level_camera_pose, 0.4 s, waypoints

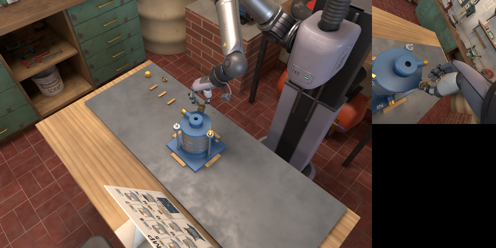R 29 707 656, -1 100 -1, -95 0 32, 19, tips 11 23 105, 20 54 105, 5 55 105, -8 34 56. Base. Camera 1755, -2 78 62, 100 3 0
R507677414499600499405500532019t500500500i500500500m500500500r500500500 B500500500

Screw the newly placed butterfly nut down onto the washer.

R508675414500600500414500449015t502502499m500498500
